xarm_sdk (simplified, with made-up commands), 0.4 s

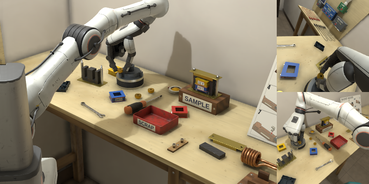R 640 -338 87, 2 0 -100, 29 96 0, 9, tips 22 45 176, 22 87 178, 10 64 89, -14 61 79, -31 60 72. Base. Camera -1066 -263 799, 90 -8 -43, -8 -100 1
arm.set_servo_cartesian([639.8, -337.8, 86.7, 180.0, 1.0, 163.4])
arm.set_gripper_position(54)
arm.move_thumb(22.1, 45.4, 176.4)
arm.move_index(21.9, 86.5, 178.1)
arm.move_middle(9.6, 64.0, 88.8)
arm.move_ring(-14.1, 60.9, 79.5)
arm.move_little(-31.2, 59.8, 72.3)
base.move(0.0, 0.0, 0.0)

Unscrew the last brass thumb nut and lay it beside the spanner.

arm.set_servo_cartesian([639.1, -339.1, 86.9, 180.1, 0.4, 150.5])
arm.set_gripper_position(61)
arm.move_thumb(22.1, 43.9, 176.3)
arm.move_index(21.9, 87.9, 178.2)
arm.move_middle(9.5, 63.9, 88.8)
arm.move_ring(-14.1, 60.0, 79.4)
arm.move_little(-30.5, 59.3, 72.6)
base.move(0.1, -0.1, 0.0)
